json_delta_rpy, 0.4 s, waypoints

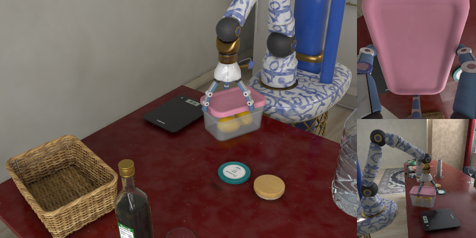R 462 39 112, 1 1 -100, 78 62 1, 142, tips 0 -88 142, 77 43 143, -72 41 145. Camera 1421 749 786, -61 -60 -53, -68 73 -5

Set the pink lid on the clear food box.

{"arm": {"position": {"x": -1.3, "y": 0.5, "z": -16.2}, "rotation": {"roll": 2.2, "pitch": -3.4, "yaw": 0.3}, "thumb": {"thumb_x": 2.0, "thumb_y": 13.9, "thumb_z": 5.0}, "index": {"index_x": -14.0, "index_y": -12.4, "index_z": 6.0}, "middle": {"middle_x": 9.8, "middle_y": -6.2, "middle_z": 4.0}}}
